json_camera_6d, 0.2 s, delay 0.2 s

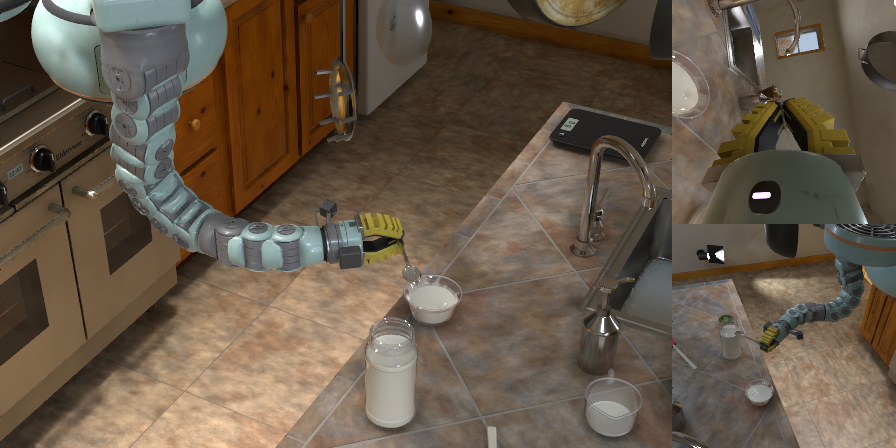R 102 20 1895, 99 -11 13, -2 -82 -57, 0. Camera 1290, -1 -83 -56
{"arm": {"position": [0.102, 0.020, 1.895], "rotation": [-0.166, -0.563, 0.809, -0.018, -0.819, -0.574], "gripper": 0.000}}

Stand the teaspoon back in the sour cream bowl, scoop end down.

{"arm": {"position": [0.113, -0.026, 1.975], "rotation": [-0.395, -0.515, 0.761, -0.018, -0.824, -0.566], "gripper": 0.000}}
